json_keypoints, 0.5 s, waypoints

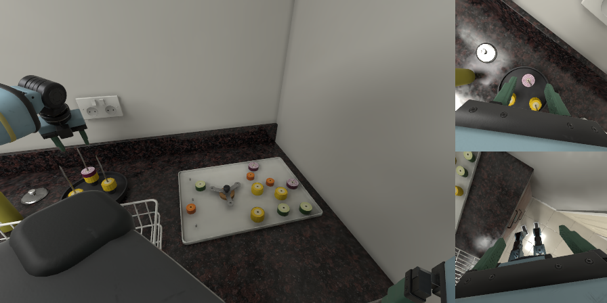R 263 -111 271, 16 0 -99, 0 -100 0, 110. L 256 801 195, 13 34 -93, 94 -33 1, 57. Base. Head 35 34. Camera 76 51 554, 68 47 -56, 57 -82 0
{"right": {"points": [243.1, -111.3, 389.4, 262.9, -46.5, 270.9, 262.8, -176.5, 271.1]}, "left": {"points": [240.4, 760.5, 307.1, 292.0, 787.9, 195.4, 219.1, 813.6, 194.8]}, "base": [0.0, 0.0, 0.000], "head": [0.609, 0.595]}

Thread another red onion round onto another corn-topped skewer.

{"right": {"points": [243.3, -111.3, 389.3, 263.0, -46.4, 270.8, 262.9, -176.4, 271.0]}, "left": {"points": [294.5, 698.4, 327.7, 351.1, 719.9, 217.1, 282.9, 756.2, 216.3]}, "base": [0.1, -0.1, 0.000], "head": [0.593, 0.596]}
